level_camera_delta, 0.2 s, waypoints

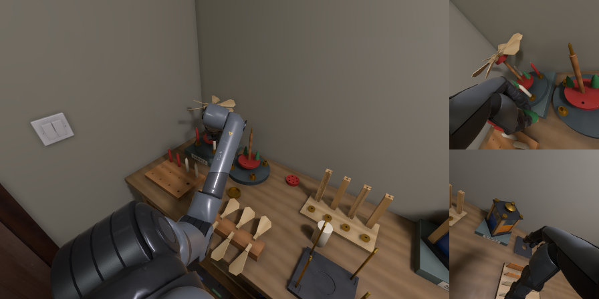R 554 322 0, 0 100 0, 81 0 59, 96, tips 17 -13 122, 29 106 123, 6 107 125, -18 107 121. L -28 473 680, 1 100 5, 17 5 -98, 1, tips 16 -33 123, 24 -56 125, 6 -45 65, -13 -42 58. Base. Head 54 36. Camera 1472, 0 59 81, 100 0 0

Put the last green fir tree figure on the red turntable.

R500500500t500500500 L547511500500482500499t501494498i499507498m500500500r500500500 B500500500 E500500
